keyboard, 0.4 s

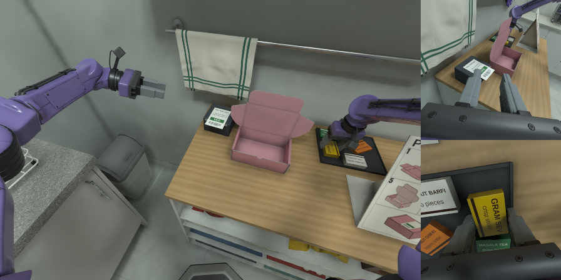R 488 563 450, 3 99 12, -98 0 21, 55. L -167 352 522, 95 31 5, 6 -2 -100, 33. Base. Camera 1441, 0 76 65, 100 0 0

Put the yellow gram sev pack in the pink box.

R> x5
